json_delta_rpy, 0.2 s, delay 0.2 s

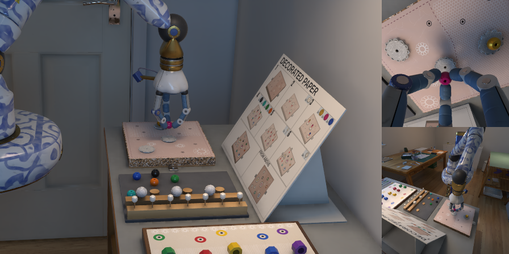R 507 182 858, 0 0 -100, 82 57 0, 15, tips 0 -16 146, 14 8 146, -13 8 147. Base. Camera 254 -1365 1474, 18 91 -37, 98 -18 5

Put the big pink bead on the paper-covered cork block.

{"arm": {"position": {"x": 0.8, "y": -0.4, "z": -11.3}, "grip": 0.01}}
